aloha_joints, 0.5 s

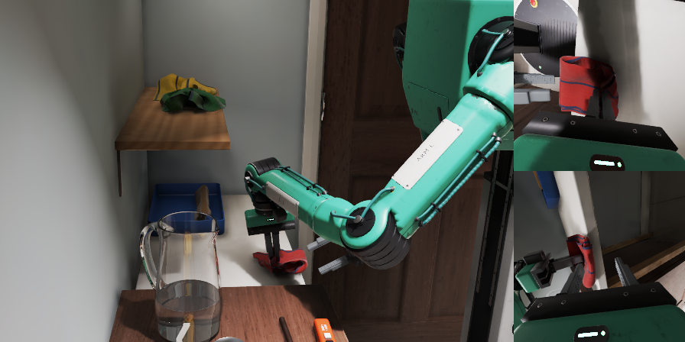R joints -24 14 -47 111 -67 -51 -17, 349 -58 8, 88 0 -47, -47 -1 -88, 60. L joints 40 8 -70 86 47 -96 -22, 460 -47 22, -14 -1 -99, 99 1 -14, 3. Torso joints 727. Base. Camera 639 1175 618, -10 -95 -30, -99 10 2
[0.691, 0.148, -1.225, 1.500, 0.820, -1.671, -0.388, 0.03, -0.418, 0.248, -0.813, 1.930, -1.163, -0.890, -0.292, 0.55, 0.727, 0.000, 0.000, 0.000]

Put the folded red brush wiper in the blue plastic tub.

[0.690, 0.147, -1.226, 1.499, 0.820, -1.671, -0.388, 0.04, -0.347, 0.228, -0.785, 1.915, -1.065, -0.885, -0.365, 0.47, 0.727, 0.000, 0.000, 0.000]
